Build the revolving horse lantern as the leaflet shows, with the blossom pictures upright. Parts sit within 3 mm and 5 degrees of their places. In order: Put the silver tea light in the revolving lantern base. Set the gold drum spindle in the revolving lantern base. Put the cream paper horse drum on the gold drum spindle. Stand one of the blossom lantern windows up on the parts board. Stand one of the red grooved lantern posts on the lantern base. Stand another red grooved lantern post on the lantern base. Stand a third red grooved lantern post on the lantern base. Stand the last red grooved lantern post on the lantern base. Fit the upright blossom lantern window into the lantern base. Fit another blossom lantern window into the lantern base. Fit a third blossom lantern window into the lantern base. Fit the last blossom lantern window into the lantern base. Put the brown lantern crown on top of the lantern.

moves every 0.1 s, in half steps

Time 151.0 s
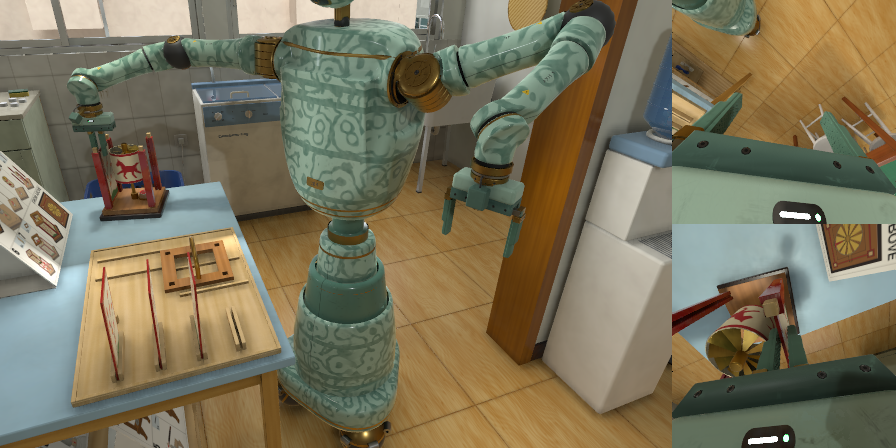C529 R316629594500600500402500482012e383554614 L567610433500600500577500436110e613520477

hold
hold
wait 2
R501500497
hold
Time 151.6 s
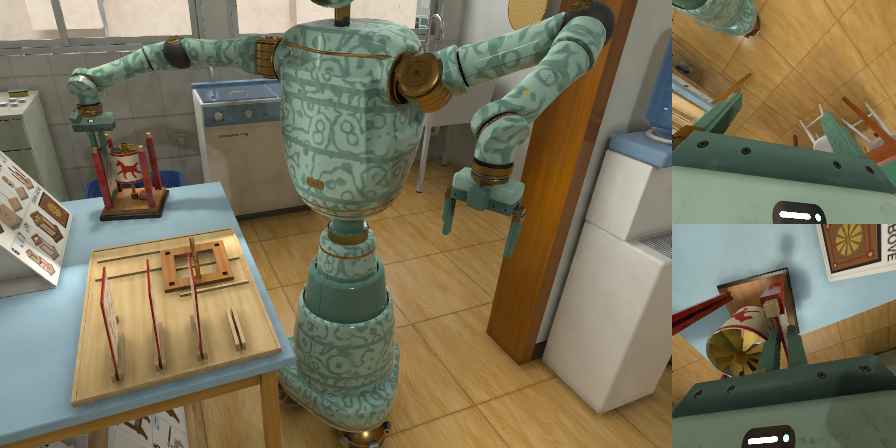C529 R316629594500600500402500482012e383554614 L567610433500600500577500436110e613520477

hold
hold
R500466500
R505436494500502500500
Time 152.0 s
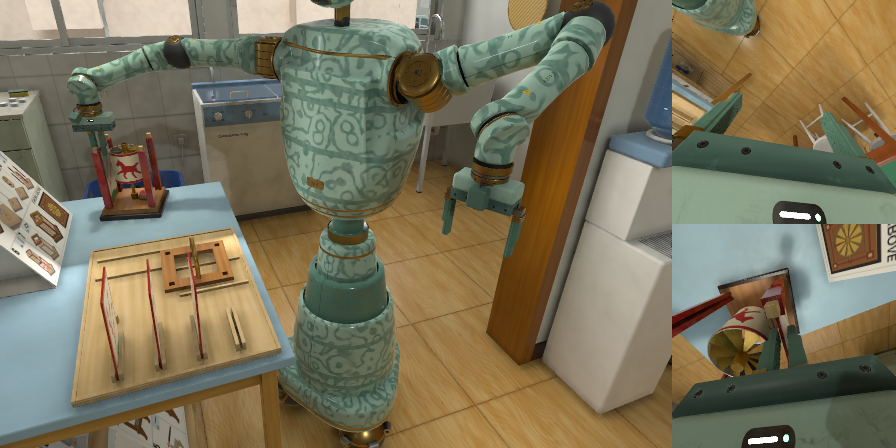C529 R316627593500600500402500482012e384553614 L567610433500600500577500436110e613520477

R523424472500516500500
R542432447500530500500
R557452421500544500500
R567472407500552500500
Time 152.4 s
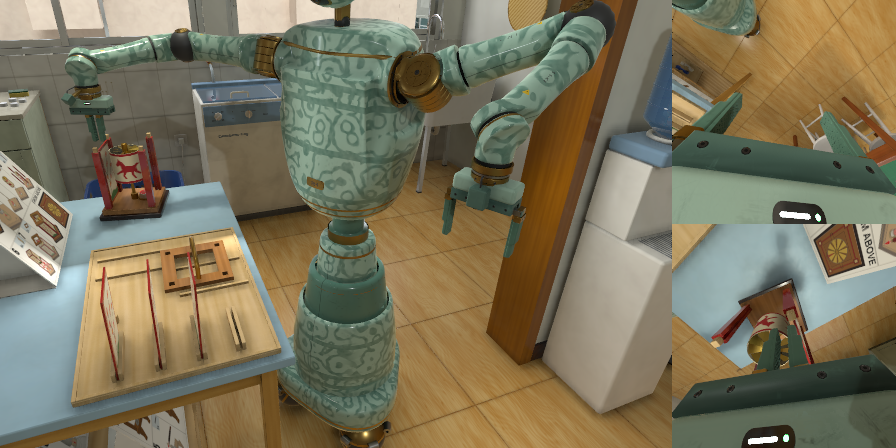C529 R323613584499600500400499501012e386550620 L567610433500600500577500436110e613520477

R574486403500554500500
R573490401498554501500
R574494403498556501500
R573496401497556499500
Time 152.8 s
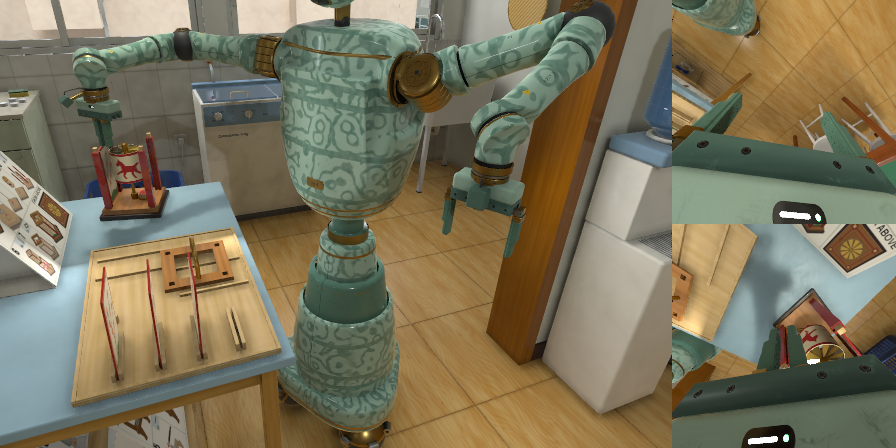C529 R338611564498600500408498540012e386549620 L567610433500600500577500436110e613520477

R575498400497556499500
R575498400497554499500e482488457
R574498403497554499500e481484445
R572498402498556501500e483490438
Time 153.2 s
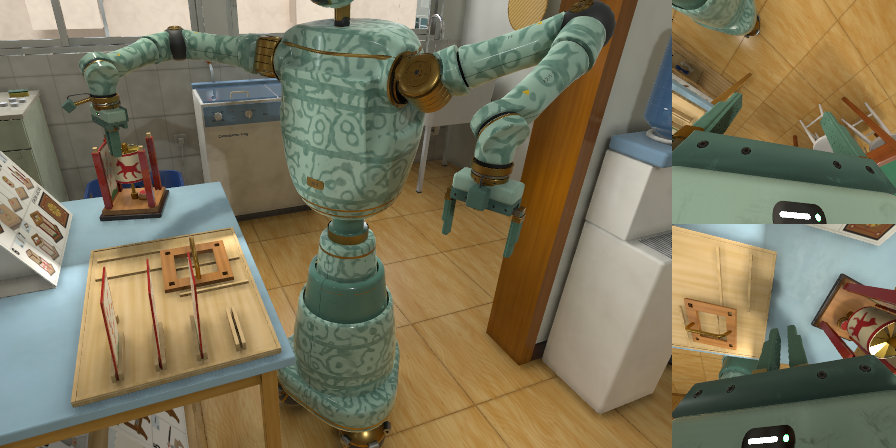C529 R354611543498600500431499572012e383547611 L567610433500600500577500436110e613520477

R572500404498556501500e482494430
R574502403497554499500
R574504403497554499500
R572506402498554501500
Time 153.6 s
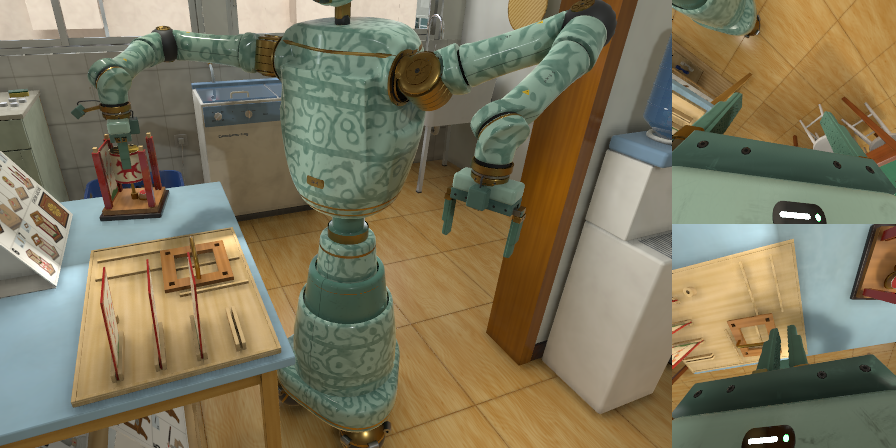C529 R369611523498600500465499594012e379546595 L567610433500600500577500436110e613520476

R572506402496554501500
R572506404496554501500
R570508404496556501500
R570510404496556499500
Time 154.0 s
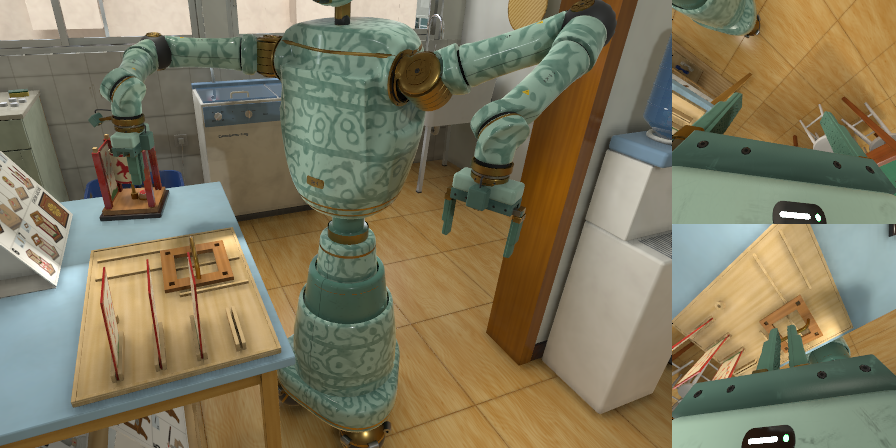C529 R385613503497600500504500600012e379549575 L567610433500600500577500436110e613520476

R572512404496554499500
R570512404498554501500
R570512404498554501500
R572514402496554501500
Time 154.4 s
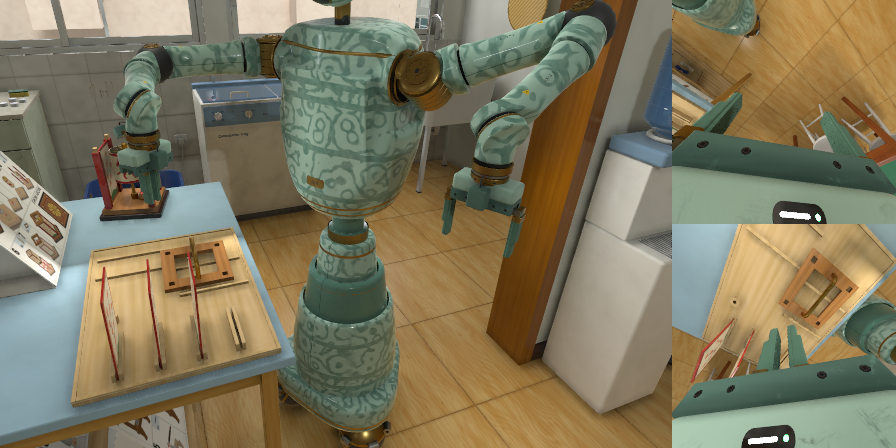C529 R400616482497600500542501591012e386553554 L567610433500600500577500436110e613520476

R570514402496554501500
R570516402496556501500
R570516404494556502500
R569516407494552502500
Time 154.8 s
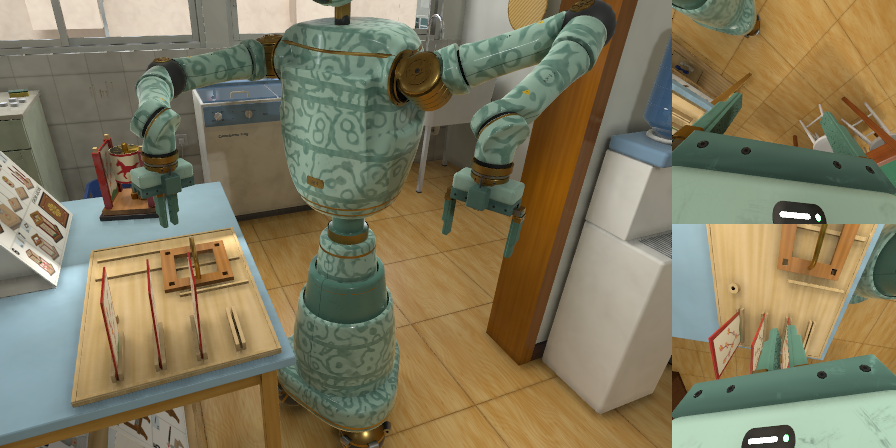C529 R416619462496600500574503567012e400558533 L567610433500600500577500436110e613520476

R561514415496546501500
R550514427496540501500
R537510446496530501500
R524506463496522501500
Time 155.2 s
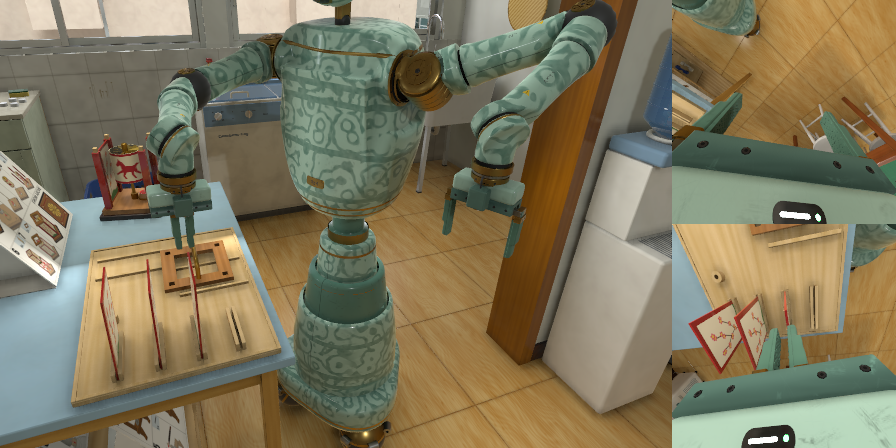C529 R427622447496600500590504543012e418560519 L567610433500600500577500436110e613520476

R510506480496512501500
R502506493
R499504498
R498502501
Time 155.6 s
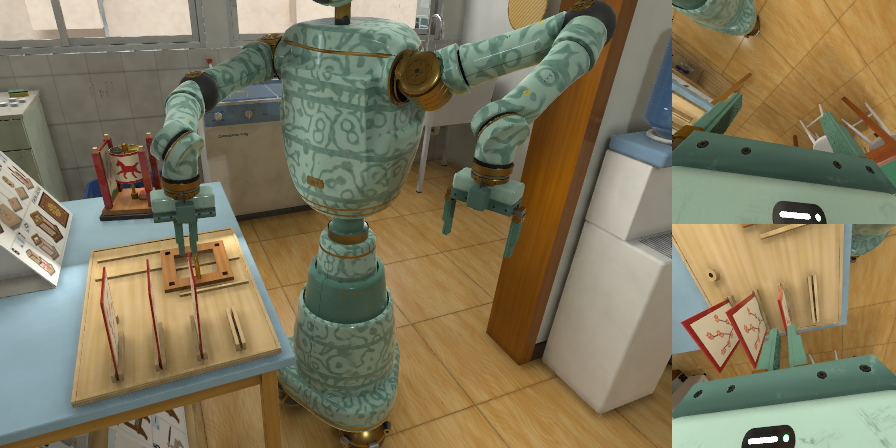C529 R429623444496600499593504538012e422561517 L567610433500600500577500436110e613520476

R498502501500500500500
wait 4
R501498502
hold
hold
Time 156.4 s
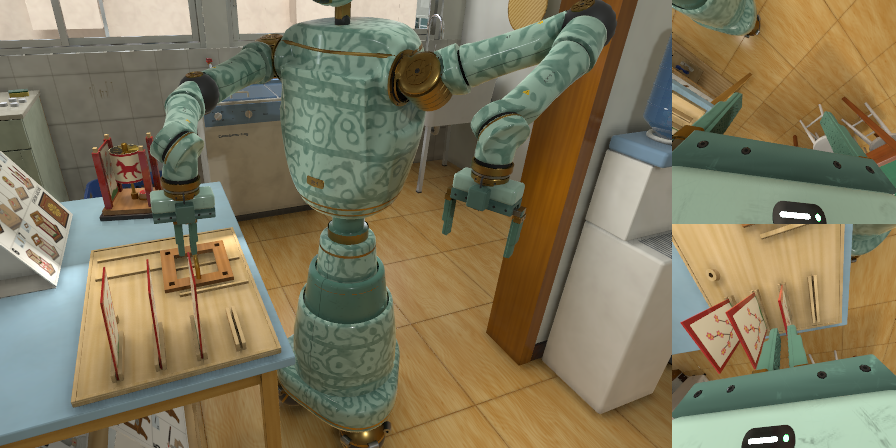C529 R429624445496600499593504538012e422561517 L567610433500600500577500436110e613520476

hold
R502500506499500498514
R504504507
R504514505
